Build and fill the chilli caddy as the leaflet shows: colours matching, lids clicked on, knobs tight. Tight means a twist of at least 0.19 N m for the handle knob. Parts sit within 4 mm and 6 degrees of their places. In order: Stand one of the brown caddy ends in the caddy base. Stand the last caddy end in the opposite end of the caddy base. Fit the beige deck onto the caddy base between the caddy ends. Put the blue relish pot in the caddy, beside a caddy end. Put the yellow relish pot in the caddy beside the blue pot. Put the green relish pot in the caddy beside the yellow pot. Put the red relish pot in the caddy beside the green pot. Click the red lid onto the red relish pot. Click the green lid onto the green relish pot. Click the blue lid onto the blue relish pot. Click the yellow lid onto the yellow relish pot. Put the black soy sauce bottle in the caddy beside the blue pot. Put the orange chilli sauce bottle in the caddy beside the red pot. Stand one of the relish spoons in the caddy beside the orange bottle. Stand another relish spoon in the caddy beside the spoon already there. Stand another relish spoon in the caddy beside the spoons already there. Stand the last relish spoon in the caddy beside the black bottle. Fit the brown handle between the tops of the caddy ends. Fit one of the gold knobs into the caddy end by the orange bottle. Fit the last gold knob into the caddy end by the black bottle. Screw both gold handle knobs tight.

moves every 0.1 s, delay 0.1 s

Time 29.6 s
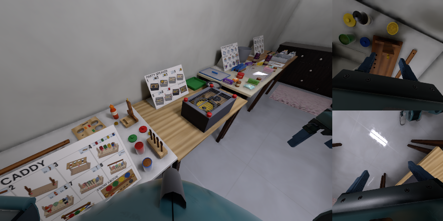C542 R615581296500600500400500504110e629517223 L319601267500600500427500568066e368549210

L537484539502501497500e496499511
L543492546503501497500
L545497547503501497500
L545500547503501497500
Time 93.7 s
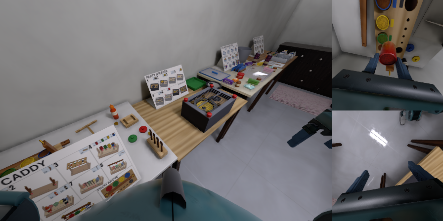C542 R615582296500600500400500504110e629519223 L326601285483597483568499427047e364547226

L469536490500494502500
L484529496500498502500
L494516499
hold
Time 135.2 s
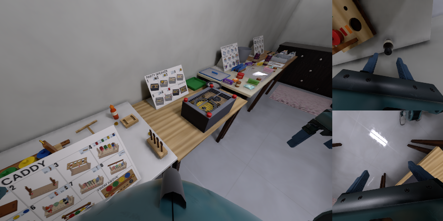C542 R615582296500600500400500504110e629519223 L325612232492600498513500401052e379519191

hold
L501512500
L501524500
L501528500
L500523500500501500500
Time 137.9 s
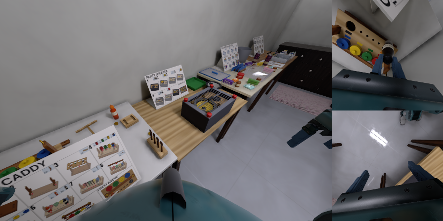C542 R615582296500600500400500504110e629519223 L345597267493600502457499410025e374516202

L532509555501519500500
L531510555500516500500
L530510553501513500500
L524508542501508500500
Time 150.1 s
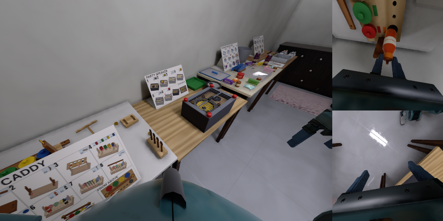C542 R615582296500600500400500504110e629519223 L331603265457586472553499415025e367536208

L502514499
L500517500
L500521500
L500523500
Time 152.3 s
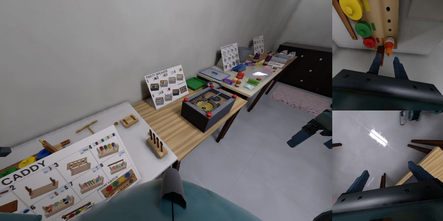C542 R615582296500600500400500504110e629519223 L341602273460588474547495412034e366537213

L551494543496517489500
L551499544497519489500
L552501543497521488500
L552501543498522488500
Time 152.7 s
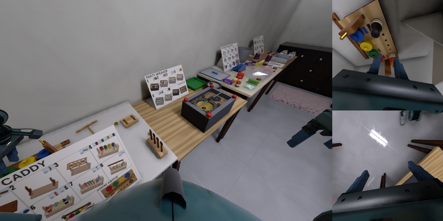C542 R615582296500600500400500504110e629519223 L365600293469593480516484403034e362538232

L551500543499522488500
L551500543499523488500
L552500542499523489500
L555500540500524489500e509499546
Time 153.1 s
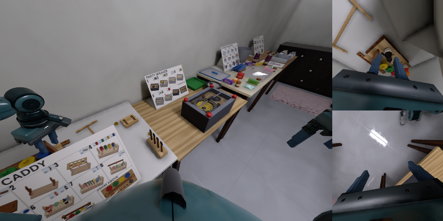C542 R615582296500600500400500504110e629519223 L387600310479597486480482404034e364539252

L557501537501524489500e512498544
L557501535502523490500e515498544
L557502534502522491500
L558502533503521492500
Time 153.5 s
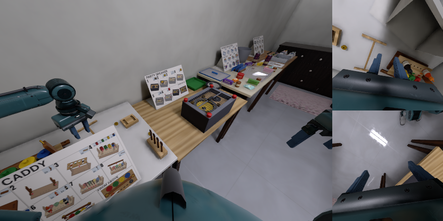C542 R615582296500600500400500504110e629519223 L412601325490599492447488416034e371538271

L559504531503520493500
L559504530503518493500
L560505528503515494500e531501539
L560506525503512496500
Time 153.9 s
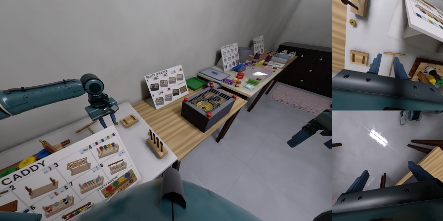C542 R615581296500600500400500504110e629519223 L437602338499600498426497433034e383539288

L561508520
L562511513501502499500
L561516501
L557518493
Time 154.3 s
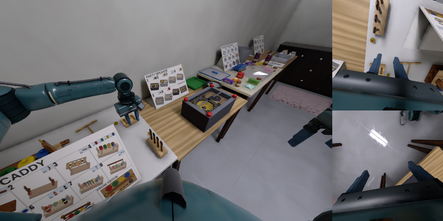C542 R615581296500600500400500504110e629519222 L463607343500600499422499438034e401542302

L545515490e530506515
L531511492
L516506496
L505503498
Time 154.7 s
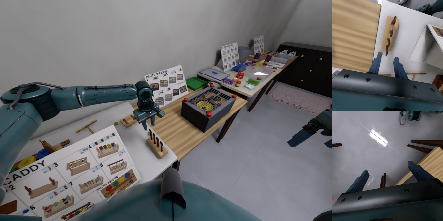C542 R615582296500600500400500504110e629519223 L478612340500600499422499437034e411545307

hold
hold
hold
L499508502
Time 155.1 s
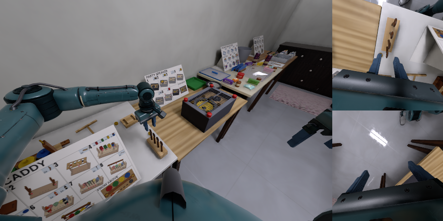C542 R615582296500600500400500504110e629519223 L478612339500600499422500437034e411545307

L497516504
L497521503
L498521502
L500520500501500500500
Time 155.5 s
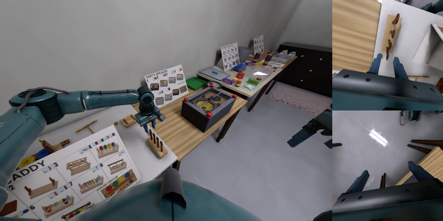C542 R615581296500600500400500504110e629519222 L477620341500600499422500437034e412549307

L500517500
L500509500
L500503500
hold
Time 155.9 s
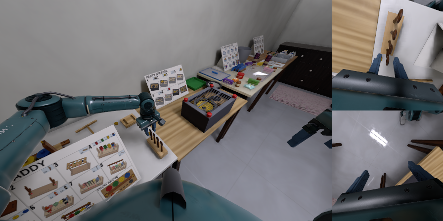C542 R615581296500600500400500504110e629519222 L477624341500600500422500437034e412551307

L500500500500500500466
hold
hold
hold
hold
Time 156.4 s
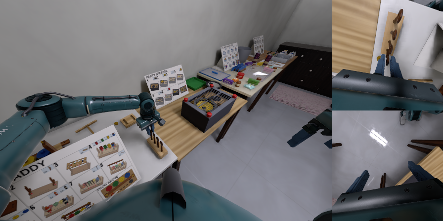C542 R615581296500600500400500504110e629519222 L477624341500600500422500437008e412552307

hold
hold
hold
L500487500
L500472500
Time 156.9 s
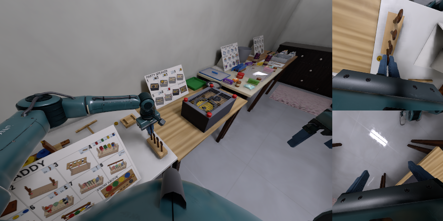C542 R615582296500600500400500504110e629519222 L477623340500600500422500437006e412551307

L500455500e495477501
L498444500e495471501
L489440500499503500500e488469497
L476445499499506500500
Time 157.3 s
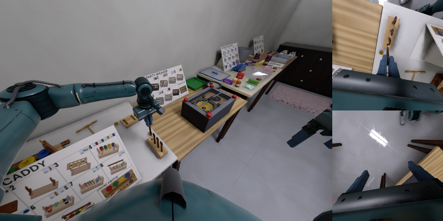C542 R615582296500600500400500504110e629519223 L475601341500600500421500439006e408540306

L461454498500510500500
L450464495500513500500
L442476491499515501500
L439484488499516501500
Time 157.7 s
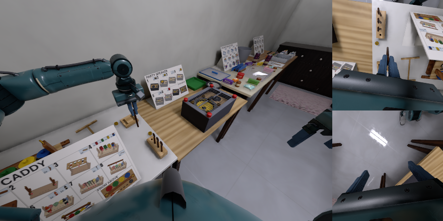C542 R615582296500600500400500504110e629519223 L455585339500600500411500454006e393534297

L439490485500516500500e459496461
L439493481500517500500
L440495477500517501500
L442496474499517501500
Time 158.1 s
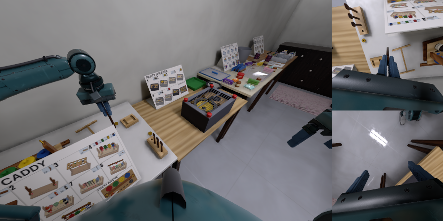C542 R616582296500600500400500504110e629519223 L433582333501600500404501474006e379533284

L443497471499517501500
L444497469499517500500
L445497467500517500500
L445496466500518500500
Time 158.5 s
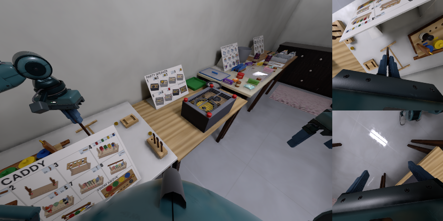C542 R615582296500600500400500504110e629519223 L406580319501600500400501501006e365536256

L446496465500518501500
L447496464499517501500
L448497463499517501500
L448496462500517500500e503508451
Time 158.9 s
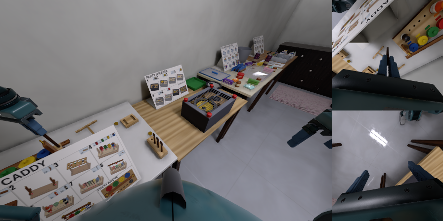C542 R615582296500600500400500504110e629519223 L383578304500600499404500526006e362538233

L448497462500517500500e506509454
L449499462500518500500e508509459
L449504463500518501500e509504462
L449510464500517501500e509496468
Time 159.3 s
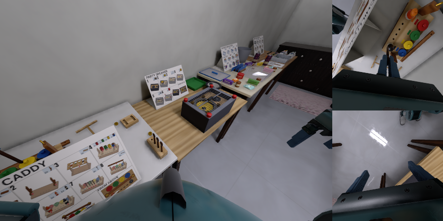C542 R616582296500600500400500504110e629519223 L364578290501600500412501547006e364542219

L451519466499516501500
L455529470500515501500
L467544479500511501500
L480552488500506501500
